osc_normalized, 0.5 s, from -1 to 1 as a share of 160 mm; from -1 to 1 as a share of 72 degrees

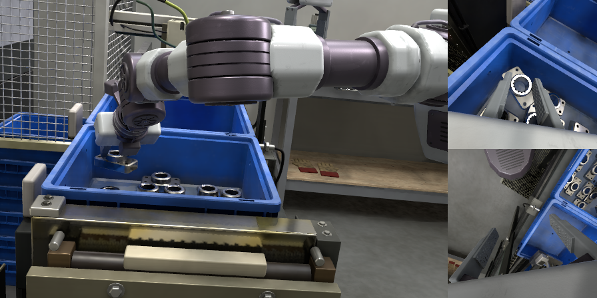R 446 29 1146, 0 0 -100, 0 100 0, 104. L 592 408 917, 72 -30 -63, -37 -93 1, 39. Camera -247 997 1238, 65 -70 -28, -71 -70 10

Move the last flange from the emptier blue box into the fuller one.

[0.000, 0.000, 0.000, 0.000, 0.000, 0.000, -1.00, 0.034, -0.005, -0.057, -0.006, -0.001, 0.000, 1.00]
